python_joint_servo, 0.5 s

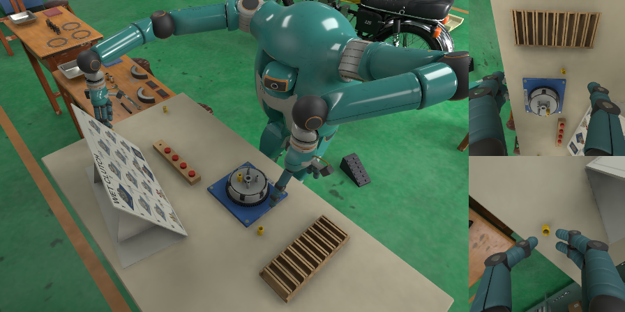R joints 87 55 -69 49 92 -83 -39, 628 -358 70, 3 5 -100, 63 78 6, 28, tips 0 -23 145, 12 22 146, -12 22 147. L joints 135 90 -121 110 -69 77 37, 427 348 204, 0 1 -100, 100 0 0, 126, tips 0 76 145, 12 -74 146, -12 -74 147. Torso joints 460. Base. Camera 882 630 848, -46 -52 -72, -76 65 1
right.servo_j([1.511, 0.954, -1.201, 0.854, 1.601, -1.451, -0.676])
right.gripper.move(0.028)
right.move_thumb(0.000, -0.023, 0.145)
right.move_index(0.012, 0.022, 0.146)
right.move_middle(-0.012, 0.022, 0.147)
left.servo_j([2.364, 1.569, -2.110, 1.922, -1.199, 1.347, 0.640])
left.gripper.move(0.126)
left.move_thumb(0.000, 0.076, 0.145)
left.move_index(0.012, -0.074, 0.146)
left.move_middle(-0.012, -0.074, 0.147)
torso.move(0.460)
base.move(0.000, 0.000, 0.000)

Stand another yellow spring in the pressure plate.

right.servo_j([1.508, 0.950, -1.203, 0.848, 1.594, -1.441, -0.662])
right.gripper.move(0.027)
right.move_thumb(0.000, -0.022, 0.145)
left.move_index(0.012, -0.073, 0.146)
left.move_middle(-0.012, -0.073, 0.146)
